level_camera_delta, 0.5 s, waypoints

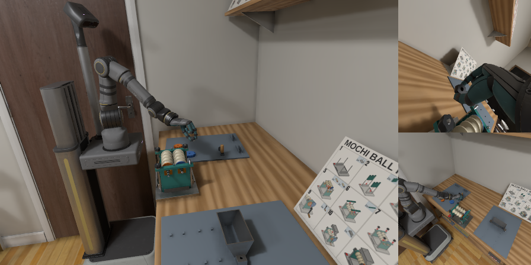R -46 391 937, 44 86 -25, 68 -50 -53, 12, tips 13 22 104, 13 55 105, 6 38 52. Base. Camera 1391, -2 37 93, 100 5 0

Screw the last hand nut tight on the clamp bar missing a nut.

R501499407515482532488t501513496i502487496m500500500 B500500500
